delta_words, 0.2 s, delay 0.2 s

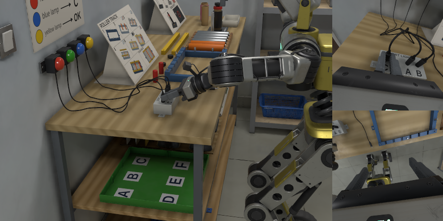R 229 326 1746, 0 100 0, 22 0 98, 110. L -19 607 1422, -88 42 20, 23 0 97, 12. Base. Camera 1521, -1 42 91, 100 2 0

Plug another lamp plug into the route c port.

R right 0 L up 2 open 10 B500500500
